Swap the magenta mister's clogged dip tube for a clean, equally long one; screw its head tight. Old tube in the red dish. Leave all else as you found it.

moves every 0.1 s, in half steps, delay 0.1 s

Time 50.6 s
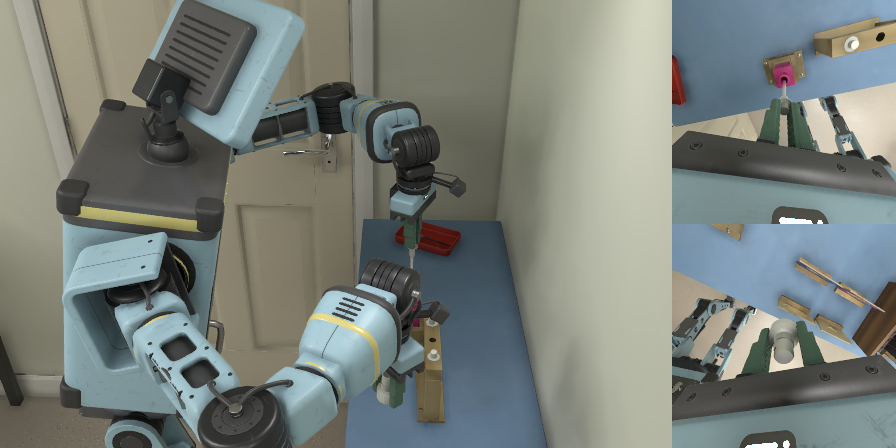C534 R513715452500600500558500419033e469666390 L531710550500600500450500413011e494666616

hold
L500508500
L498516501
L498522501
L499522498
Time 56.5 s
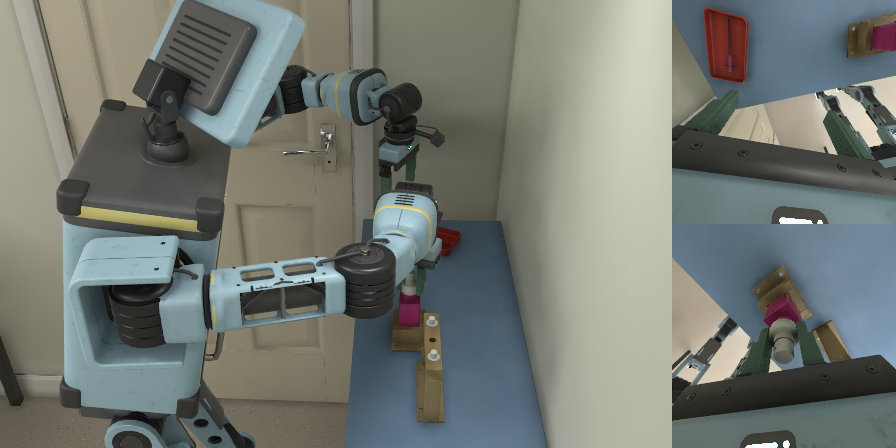C534 R532739548500600500590500455033e505676477 L528714608500600500450500413110e467670653

R500504500500536500500
R500506500500548500500
R500506500500564500500
R500504500500574500500
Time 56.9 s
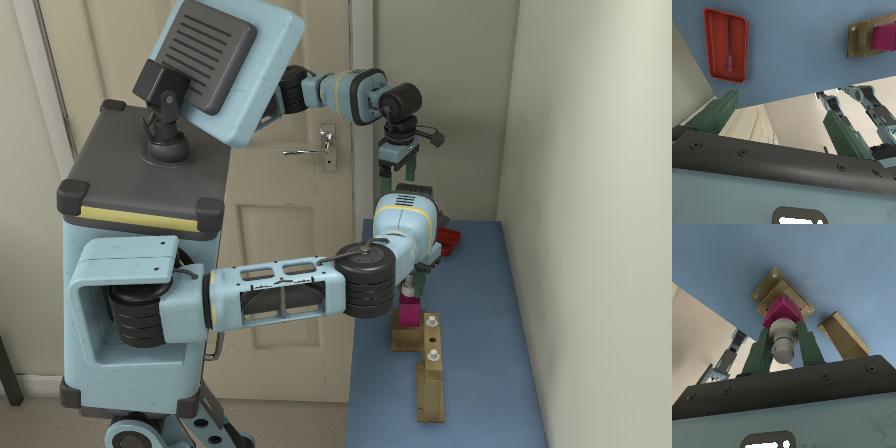C534 R531740548500600500572500430033e505677477 L528714608500600500450500413110e467670653

R500502500499568498500e500496500
R500502500499556498500
R500500500500532500500
hold
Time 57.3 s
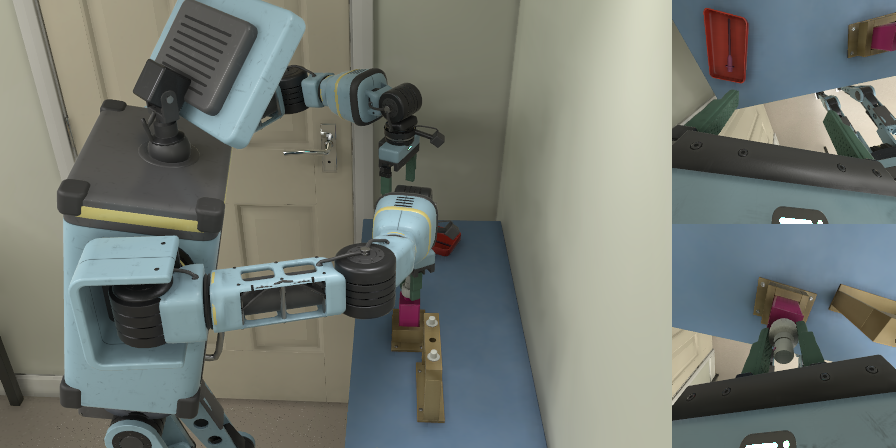C534 R532741549500600500533500406033e505676477 L528714608500600500450500413110e467670653

hold
R500500500500542500500
R500502500500586500500e499496503
R500502500500602500500
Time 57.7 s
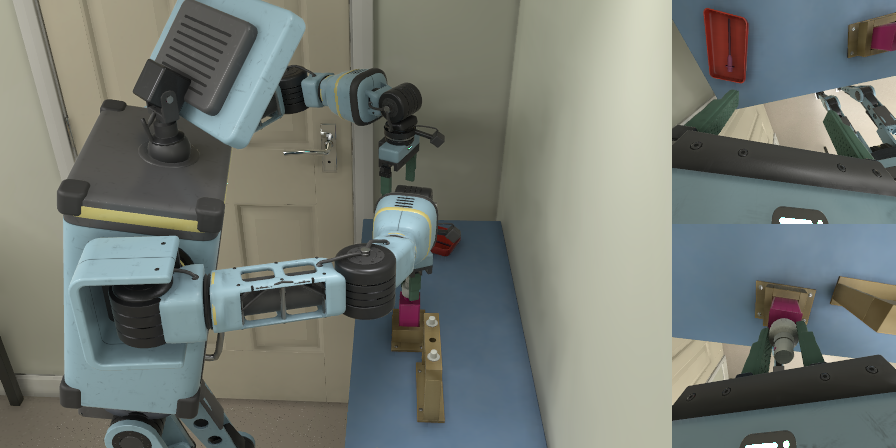C534 R532741549500600500512500401033e505676477 L528714608500600500450500413110e467670653

R500502500500604500500
R500502500500604500500
R500502500498602501500e501496502
R502502499498602501500
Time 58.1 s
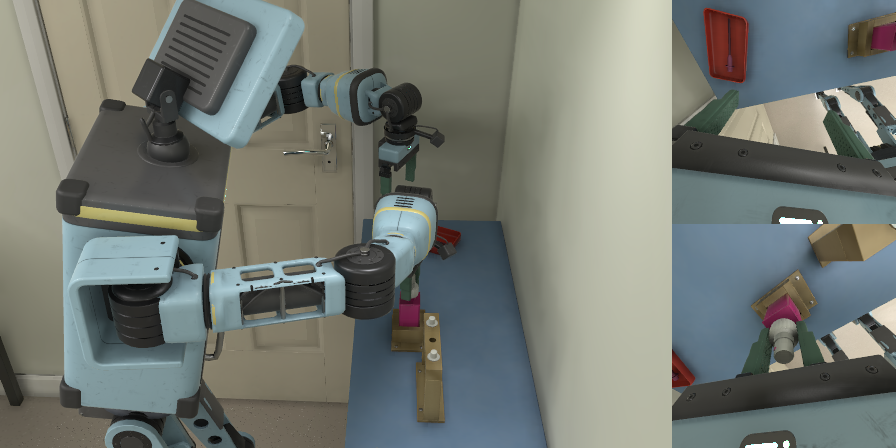C534 R532741549500600500439500421033e505676477 L528714608500600500450500413110e467670653

R501502497500604500500
R501502497500604500500e499498498
R499502498498602501500
R500502500498604501500
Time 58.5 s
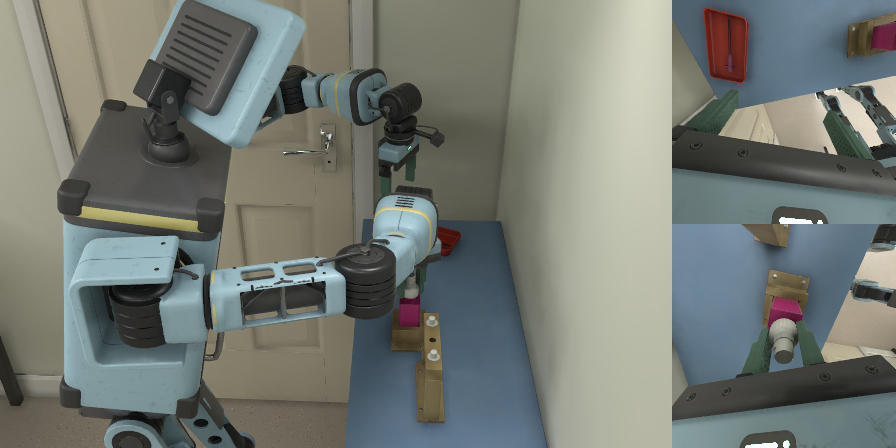C534 R532741549500600501401500484033e505676477 L528714608500600500450500413110e467670653

R500502500497604499500e498496501
R499502498500604500500
R501502497500604500500
R501502497498604501500e499496503
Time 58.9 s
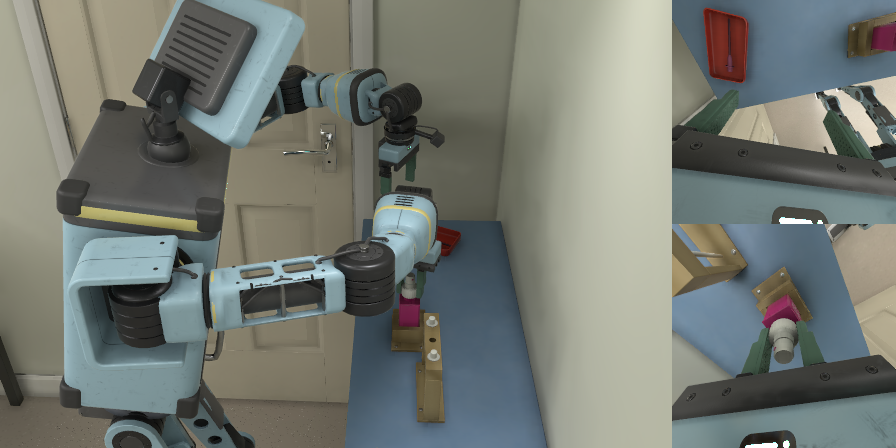C534 R532741549500600501418500558033e505676477 L528714608500600500450500413110e467670653

R500502500498604501500
R500502500500602500500
R499502498500602500500e500498500
R499502498500604500500
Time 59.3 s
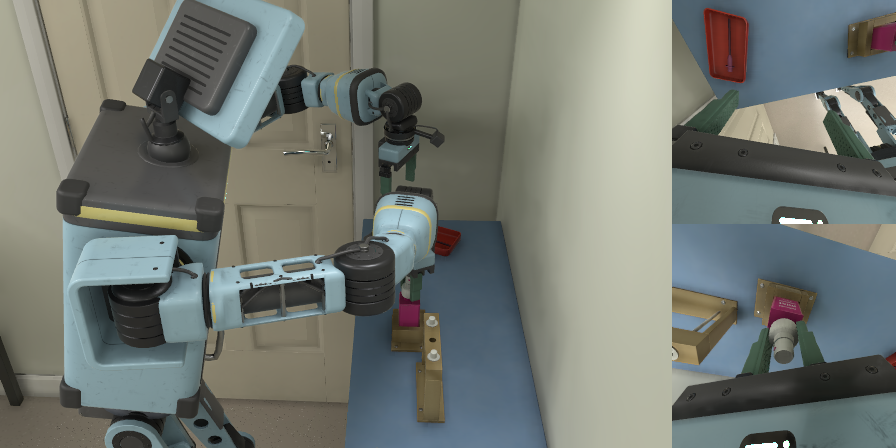C534 R532741549500600500481500598033e505675477 L528714608500600500450500413110e467670653

R500502500498604501500
R500502500498604501500e501498502
R500502500500604500500
R499502498500602500500
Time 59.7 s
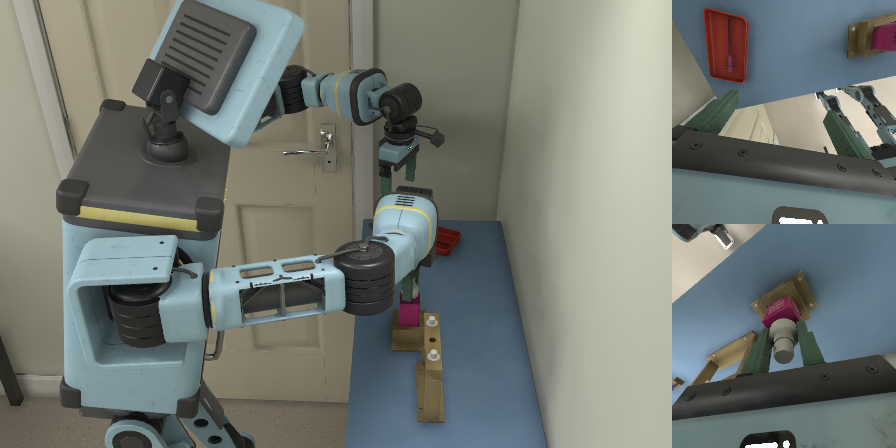C534 R532741549500600500555500584033e506675477 L528714608500600500450500413110e467670653

R500502500500602500500e498494501
R500502500500604500500
R500502500500600500500
R499502498500578500500
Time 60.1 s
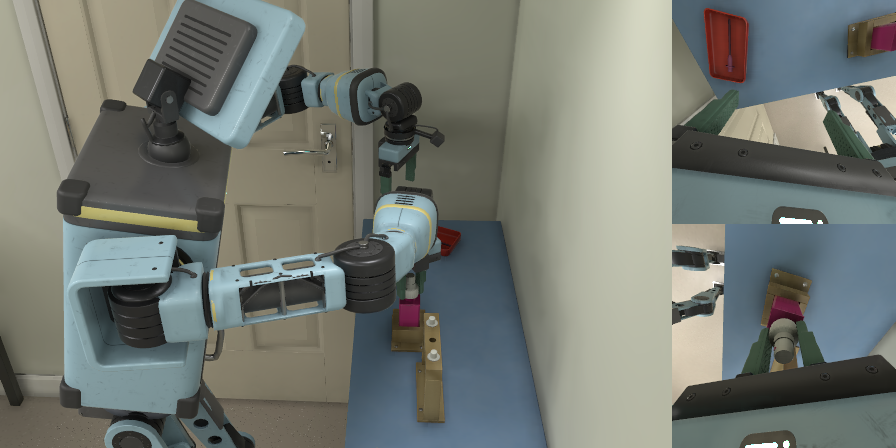C534 R532741549500600500597500523033e505674477 L528714608500600500450500413110e467670653

R500502500500550500512
R500502500500524500500
hold
hold
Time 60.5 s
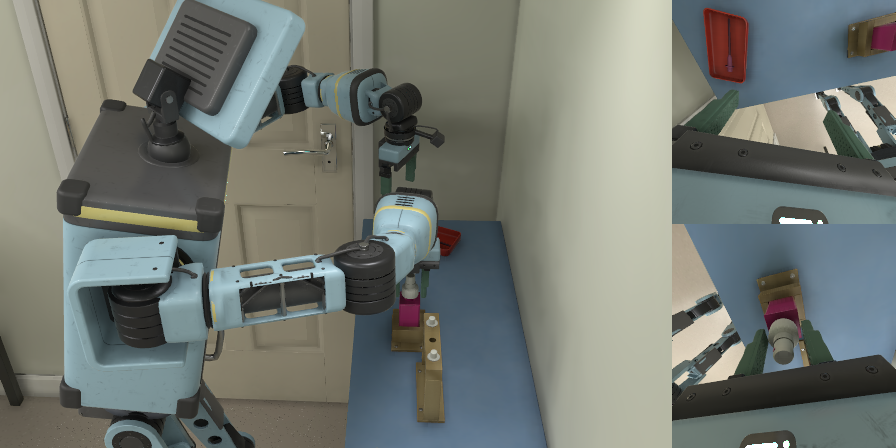C534 R532742548500600500600500491045e505675477 L528714608500600500450500413110e467670653

hold
hold
R500500500500456500500e499494503
R500500500500412500500
R500498500500394500500
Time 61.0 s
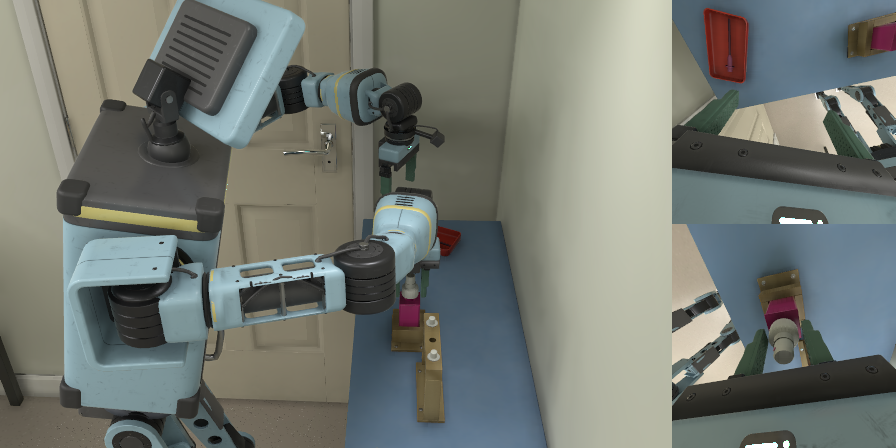C534 R532742548500600500599499513045e505674477 L528714608500600500450500413110e467669653

R500502500498394501500
R500500500500394500500e501498502
R498500501500392500500
R500498500500392500500
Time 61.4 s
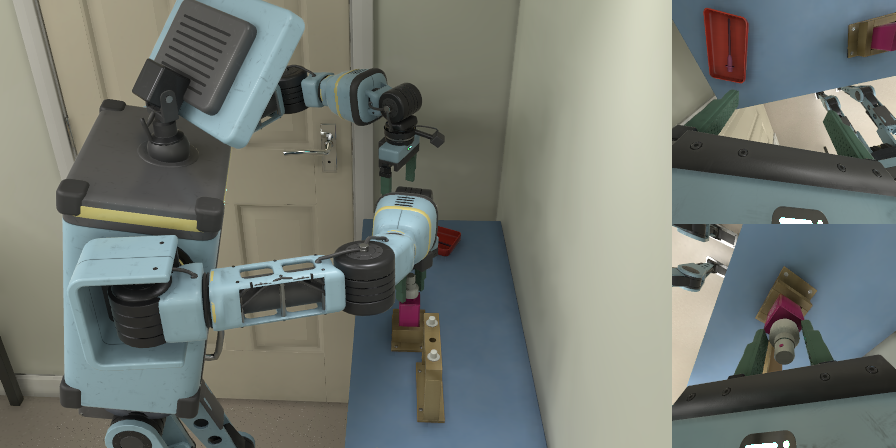C534 R532742549500600500561500579045e505675477 L528714608500600500450500413110e467670653

R500500500500392500500
R502500499500394500500e500498500
R500500500500394500500
R500500500500392500500
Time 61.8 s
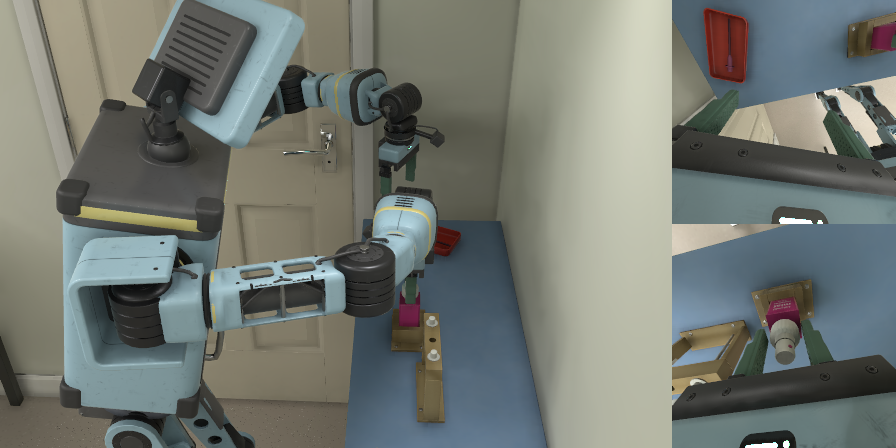C534 R532741548500600500486500599045e505675477 L528714608500600500450500413110e467670653

R500500500498392501500
R500500500500394500500e499498503
R498500501500394500500
R500500500500392500500
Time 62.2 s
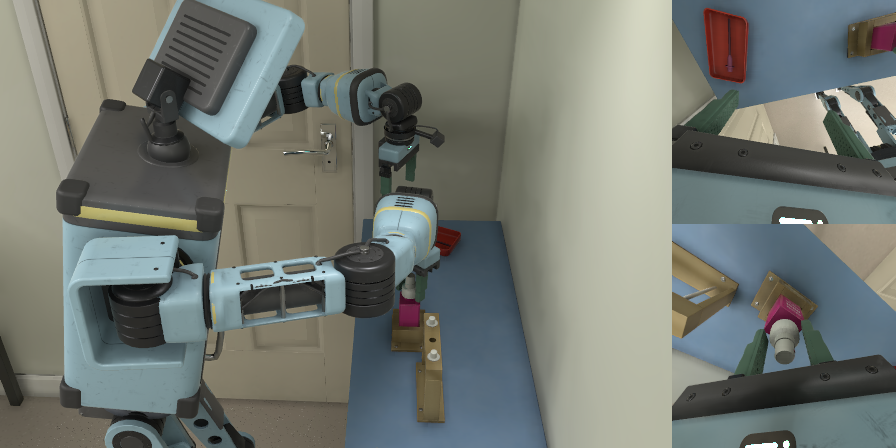C534 R532741549500600500419500559045e505676477 L528714608500600500450500413110e467669653

R500502500500392500500e501502502
R500500500500394500500
R500498500500394500500
R500500500500392500500e501500502
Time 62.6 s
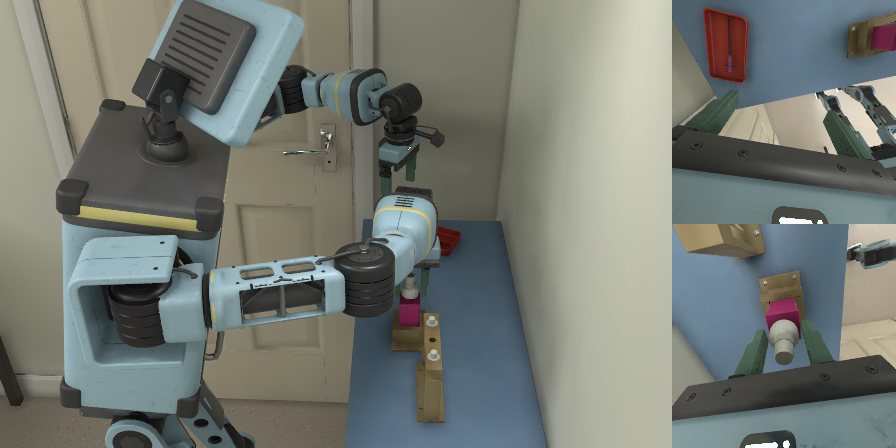C534 R532741549500600500401500484045e505676477 L528714608500600500450500413110e467669653

R500500500500392500500
R500500500500392500500
R500500500500392500500e501500502
R500500500500394500500
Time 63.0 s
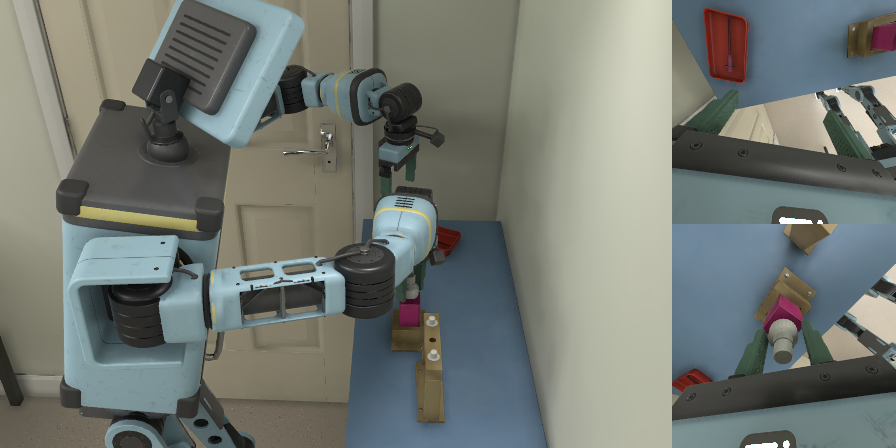C534 R532741549500600500443500418045e505677477 L528714608500600500450500413110e467670653

R500500500500394500500
R500500500500392500500e500500500
R500500500500392500500
R501498502500392500500
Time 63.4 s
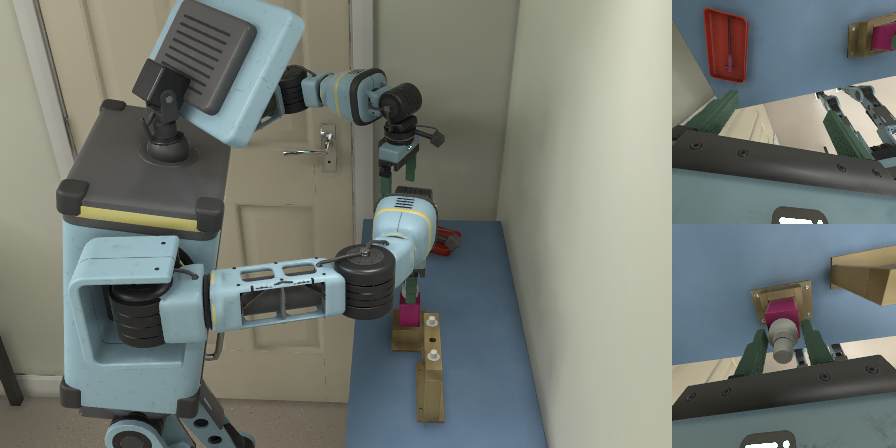C534 R532741549500600500519500402045e505677477 L528714608500600500450500413110e467670653

R500500500500394500500e500498500
R500500500500394500500
R500500500500400500500
R500502500500438500500
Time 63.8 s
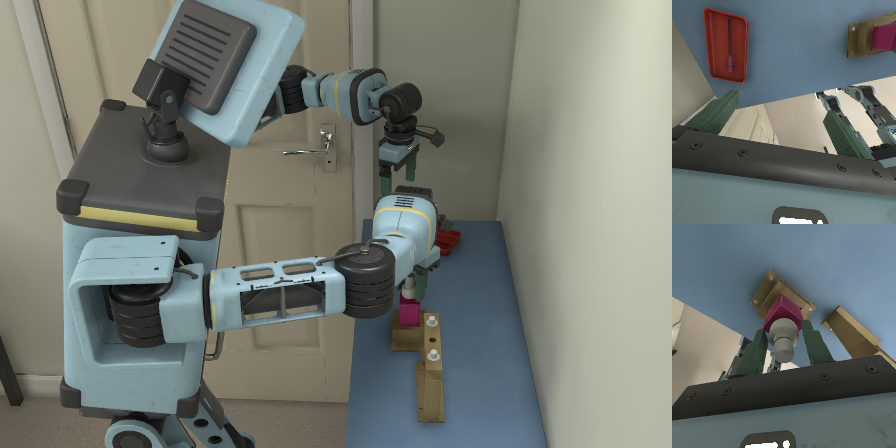C534 R532741549500600500583500444045e505677477 L528714608500600500450500413110e467670653

R500500500500476500500
hold
R500500500501500502460
R500500500500500500460
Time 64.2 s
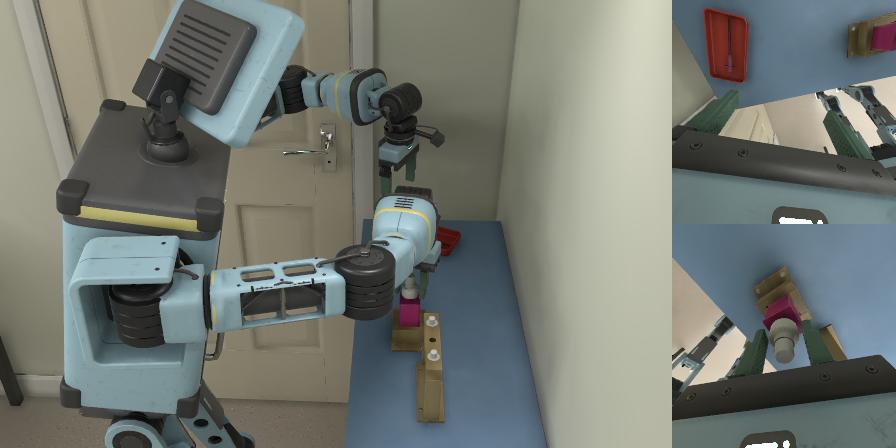C534 R532741549500600500592500461045e505677477 L528714608500600500450500413110e467670653

R500500500500500500460
R500500500500500500490
R500500500500502500490
R500500500500502500490
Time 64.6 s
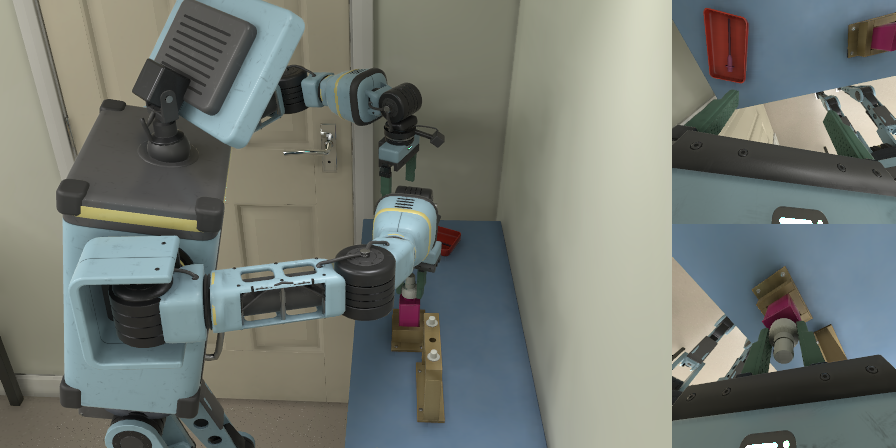C534 R532741549500600500592500461033e505677477 L528714608500600500450500413110e467670653

hold
hold
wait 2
R500500500500542500505e500494500
R500500500500586500500
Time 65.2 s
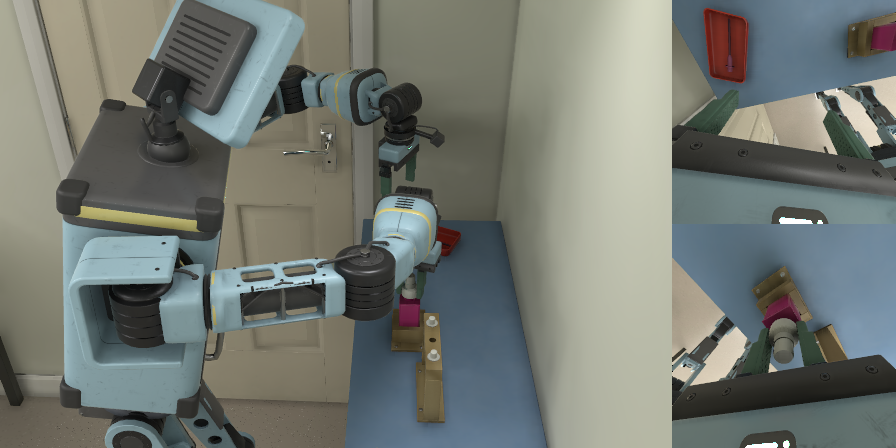C534 R532741549500600500587500450033e505677477 L528714608500600500450500413110e467670653

R500500500500604500500
R500500500500604500500e500496500
R500500500500604500500
R500500500499604498500
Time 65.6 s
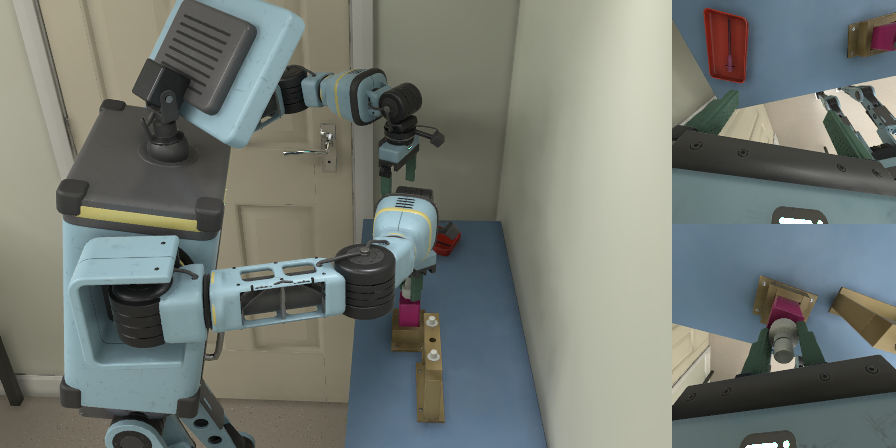C534 R532741549500600500527500404033e505677477 L528714608500600500450500413110e467669653

R500500500499606498500
R502500499500606500500e501496502
R502500499500604500500
R502500499498604501500
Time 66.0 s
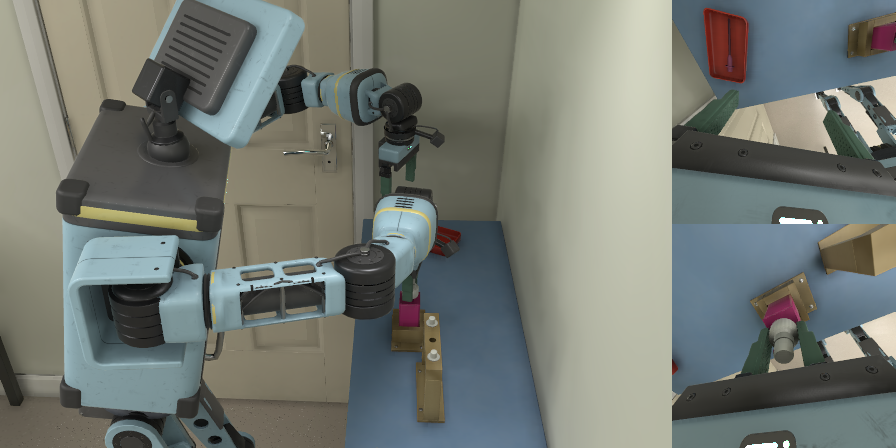C534 R532741549500600500452500412033e505677477 L528714608500600500450500413110e467670653

R500500500498604501500e501496502
R499500498500606500500
R499500498499604498500
R500500500498604501500e497496504
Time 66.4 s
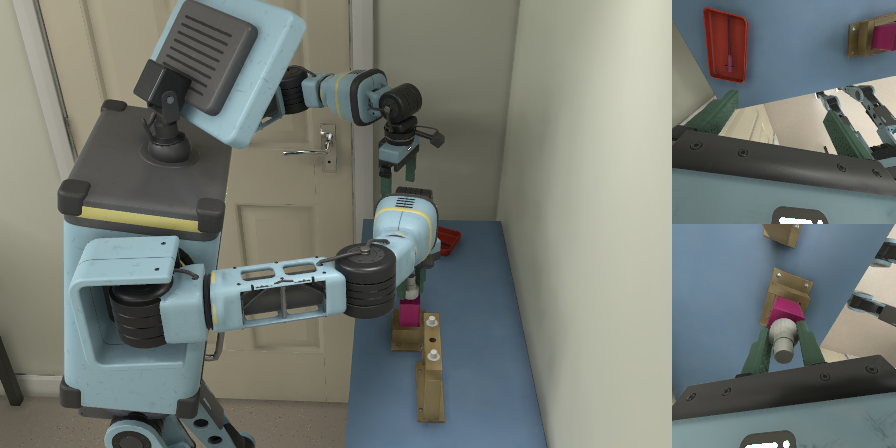C534 R532742549500600501404501471033e506676477 L528714608500600500450500413110e467670653

R500500500498604501500
R500500500498604501500
R499502498500604500500
R499502498500606500500e500496500
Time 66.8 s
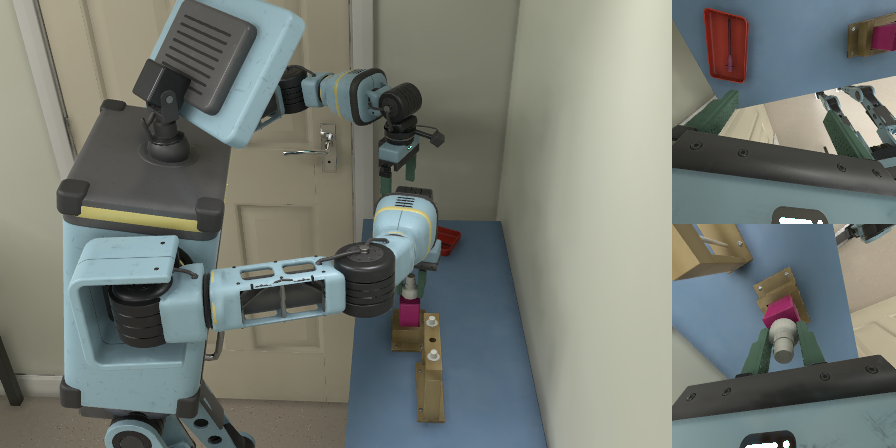C534 R532742549500600500411500546033e505677477 L528714608500600500450500413110e467670653

R499500498500606500500
R500500500498604501500
R500500500499606503500e499498503
R497500499500606500500
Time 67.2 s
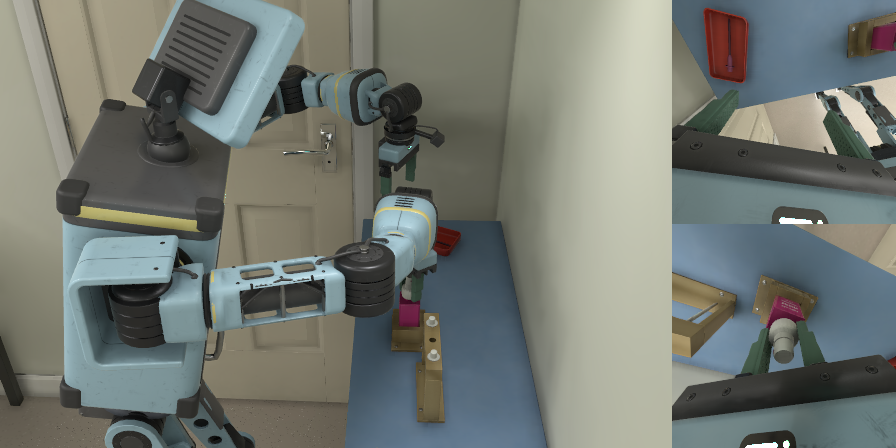C534 R532742549500600500470500595033e505676478 L528714608500600500450500413110e467670653

R497500499500604500500
R498500501501604502500e501496502
R500500500501604502500
R498500501500604500500
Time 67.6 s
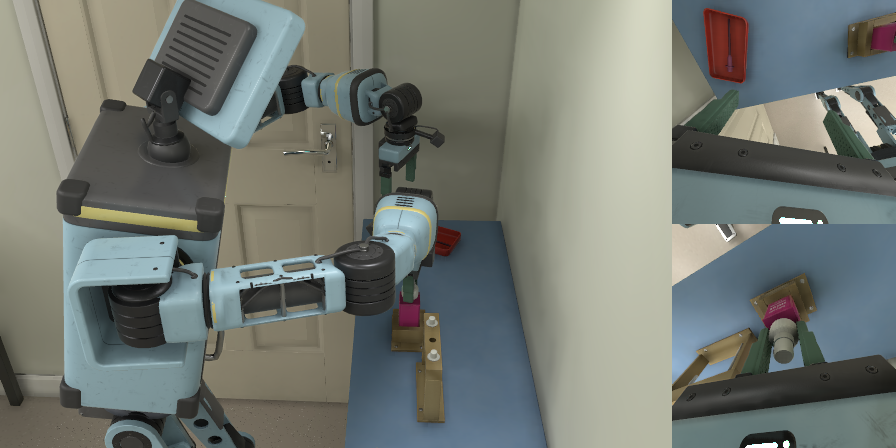C534 R532742549500600500545500589033e505675478 L528714608500600500450500413110e467670653

R498500501500606500500
R500500500500604500500e498494501
R500500500500604500500
R500500500500600500500
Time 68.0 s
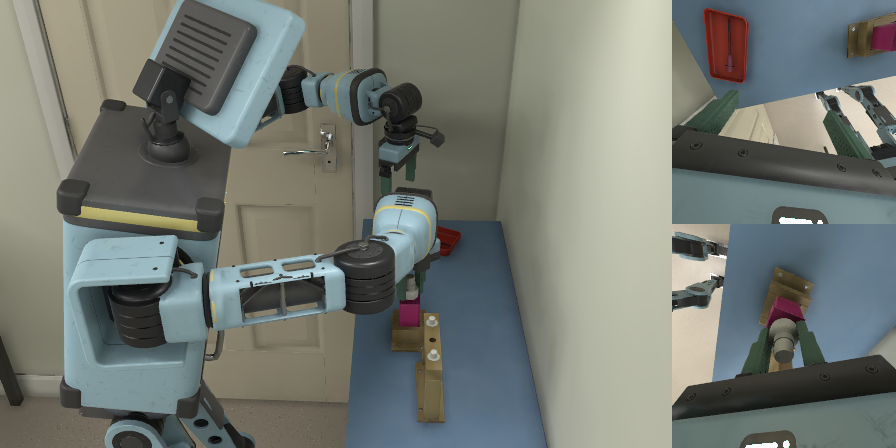C534 R532742549500600500595500532033e505675478 L528714608500600500450500413110e467669653

R500502500500578500500
R500500500500550500512e502494499
R500500500502524499500
R500500500500508500500
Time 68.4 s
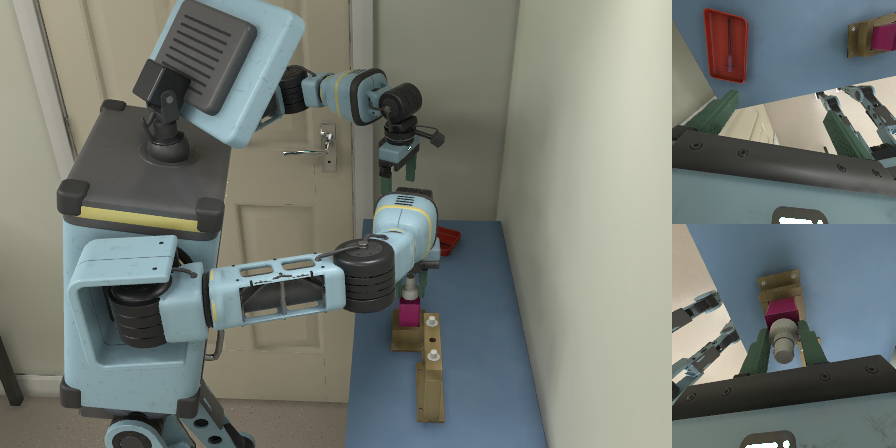C534 R532742549500600500600500491045e505674478 L528715608500600500450499413110e467670653

hold
hold
hold
R500500500500454500500
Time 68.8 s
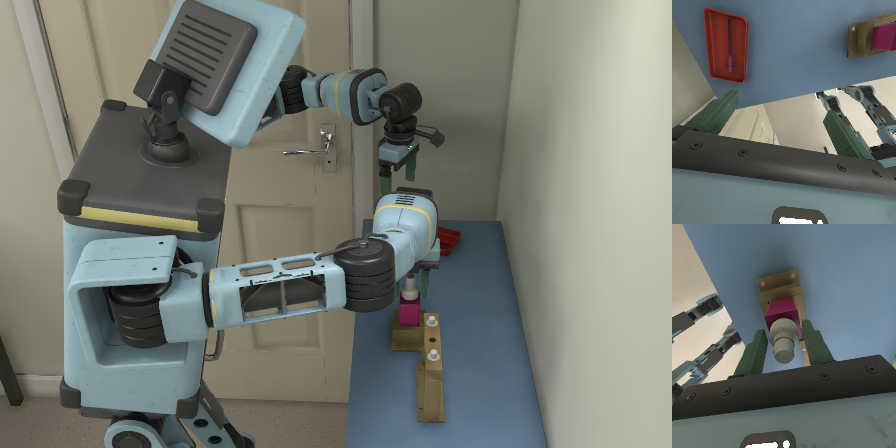C534 R532742549500600500600500491045e505674478 L528714608500600500450500413110e467670653

R500500500502410499500
R500500500500392500500e499502498
R500500500500392500500
R500500500500392500500
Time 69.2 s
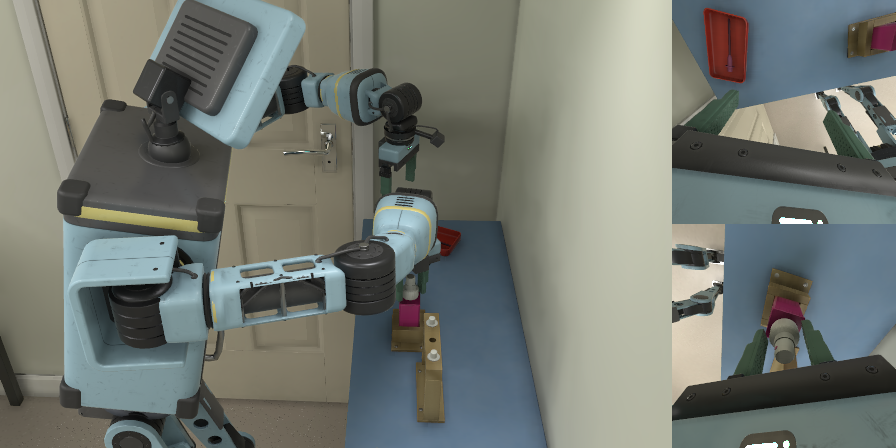C534 R532742549501600500581500559045e505675478 L528714608500600500450500413110e467670653

R500502500500392500500e500502500
R500500500500392500500
R500498500500392500500
R500500500500392500500e500500500
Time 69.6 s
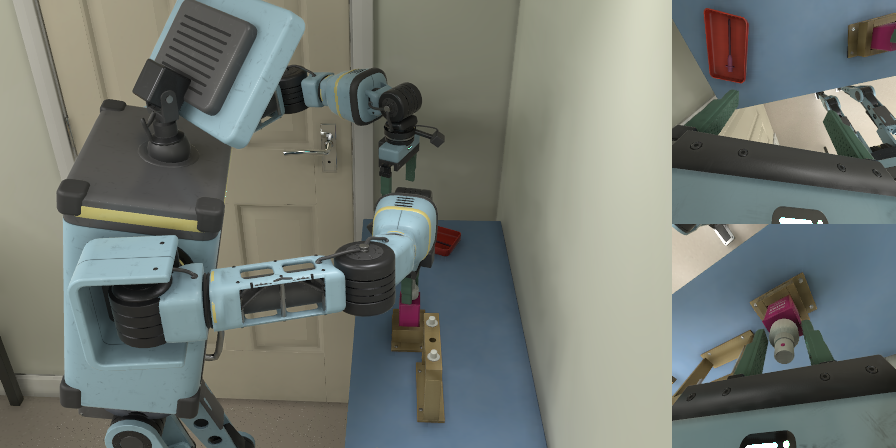C534 R532742549500600500514500599045e505676477 L528714608500600500450500413110e467670653

R500500500500390500500
R500500500500392500500
R500502500498392501500e499502503
R500500500500392500500
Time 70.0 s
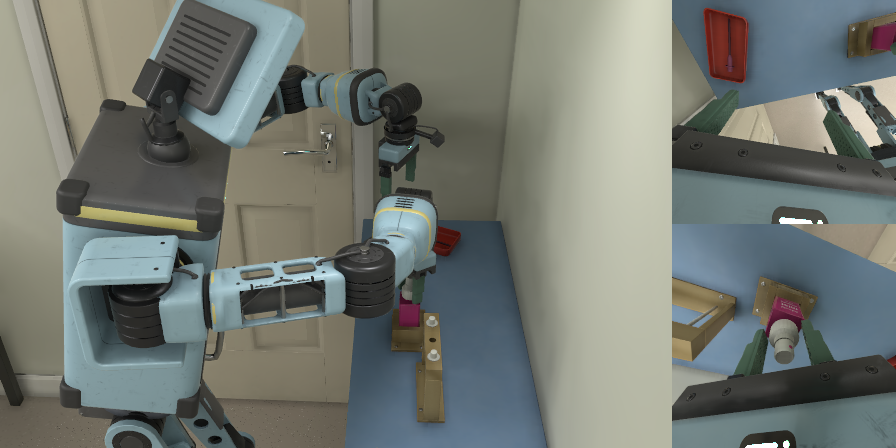C534 R532742549500600500438500579045e505676477 L528714608500600500450500413110e467670653

R500500500500390500500
R500500500500392500500e500500500
R500500500500392500500
R500500500500392500500
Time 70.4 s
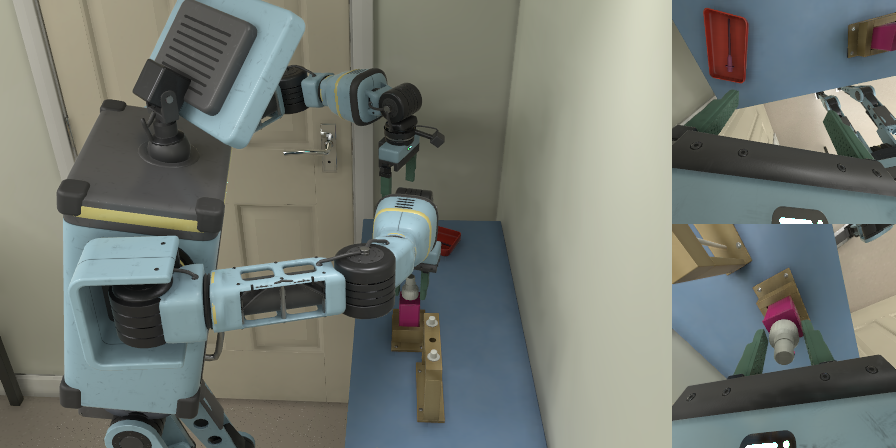C534 R532742549500600500400500510045e505676477 L528714608500600500450500413110e467670653

R500500500500392500500e500500500
R501500502500390500500
R501500502500398500500
R498502501500436500500
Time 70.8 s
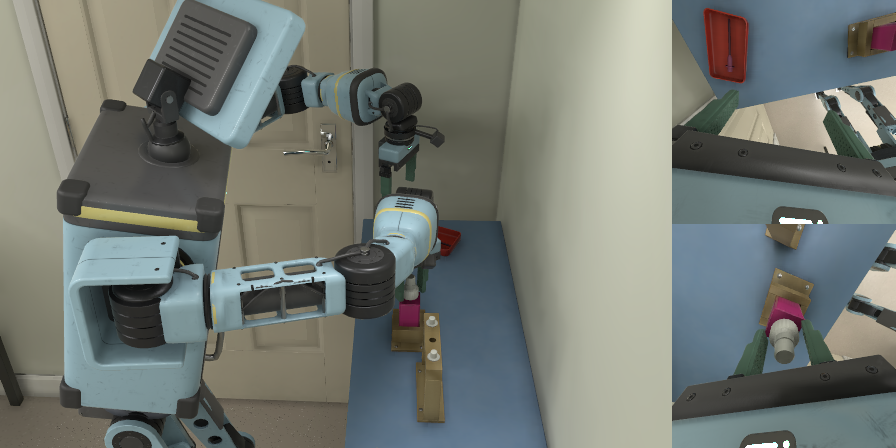C534 R532742549500600500423500436045e505677478 L528714608500600500450500413110e467670653

hold
hold
R502500499500500500460
R502500499500500500460
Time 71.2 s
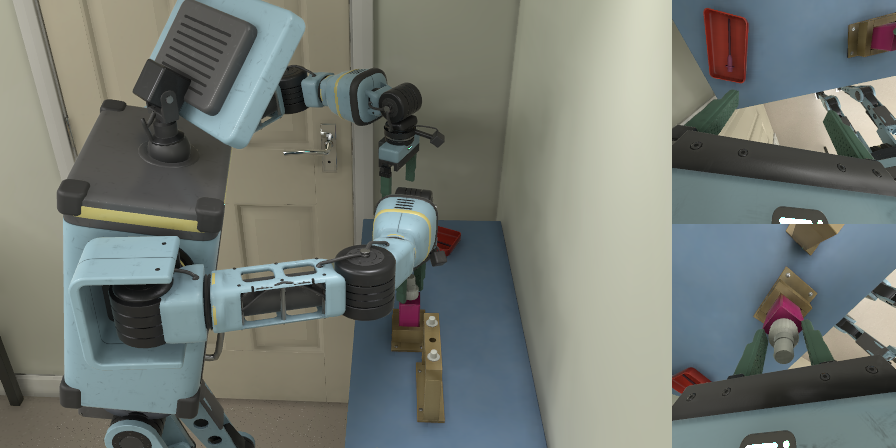C534 R532742549500600500430500428042e505678477 L528714608500600500450500413110e467670653

R500500500500500500460
R500500500500500500490
R500500500500500500490
R500500500500502500490
hold
R500500500500500500500
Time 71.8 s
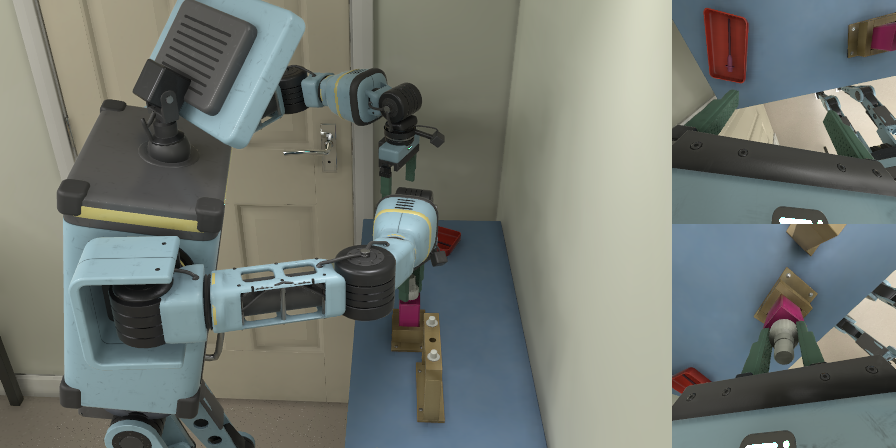C534 R532742549500600500430500429032e505678477 L528714608500600500450500413110e467670653

hold
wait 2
R500500500500542500505e500492500
R500500500500584500500
R500500500500600500500
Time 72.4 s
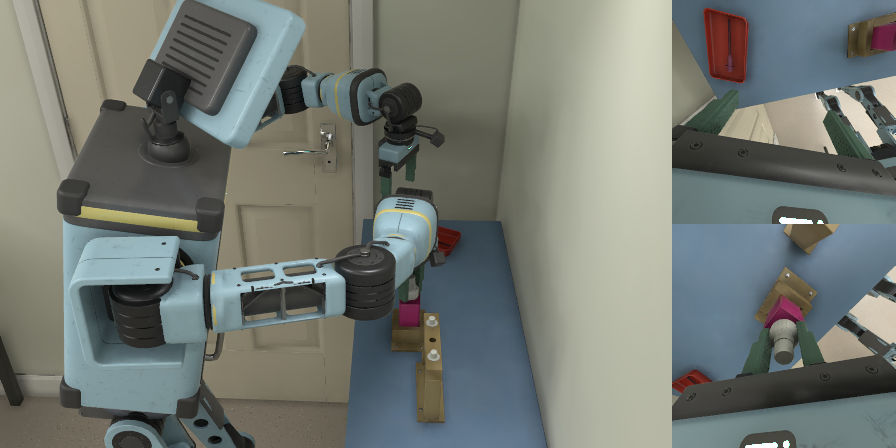C534 R532742549500600500417500445033e505677477 L528714608500600500450500413110e467670653

R500500500500600500500e500496500
R500500500500600500500
R500500500500600500500
R500500500500600500500e498498501
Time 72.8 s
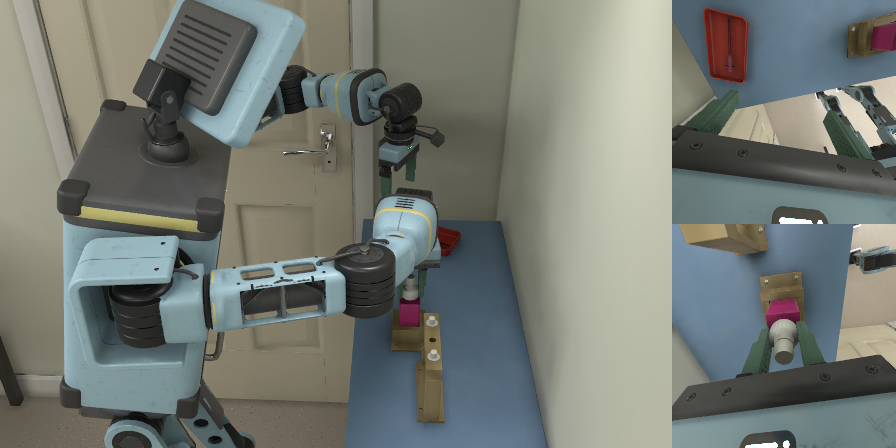C534 R532742549500600500401500516033e505677477 L528714608500600500450500413110e467670653

R500500500500602500500
R500500500500602500500
R500502500500600500500e503498501
R500500500500600500500
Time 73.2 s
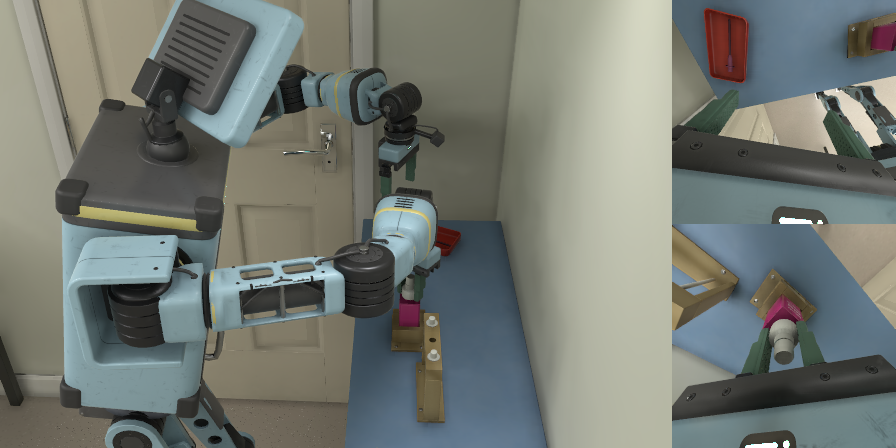C534 R532742549500600500438500579033e505676477 L528714608500600500450500413110e467670653

R500500500500602500500
R500500500500602500500e498496501
R500500500500602500500
R500500500500600500500
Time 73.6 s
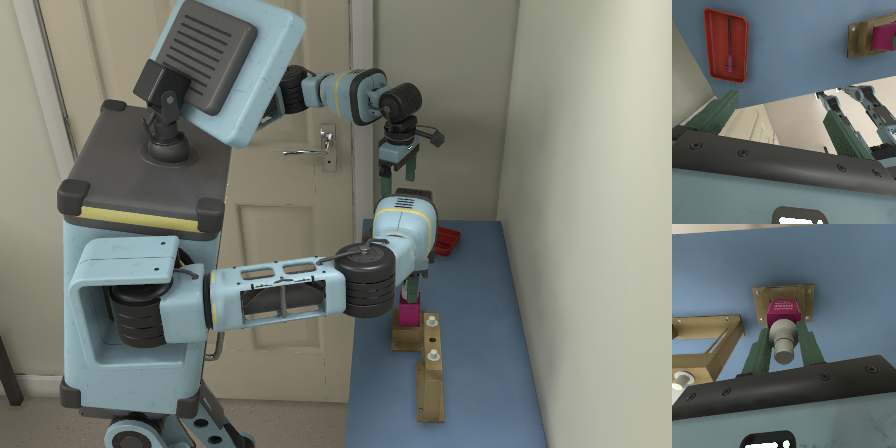C534 R532742549500600500509500600033e505676478 L528714608500600500450500413110e467669653

R500500500500600500500e502496499
R500500500500590500500
R500500500500580500500
R502500499500570500500
